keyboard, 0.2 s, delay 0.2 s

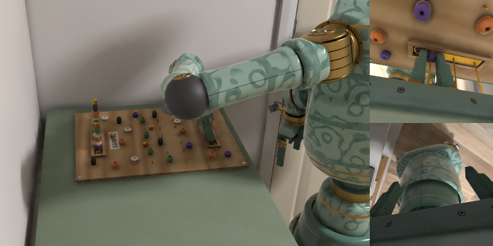R 360 868 1314, 0 100 0, 59 0 81, 110. L 92 713 1168, 34 94 6, -19 0 98, 17. Base. Camera 1583, 2 50 86, 100 -3 0

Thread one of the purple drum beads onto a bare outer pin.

L> a2 z15
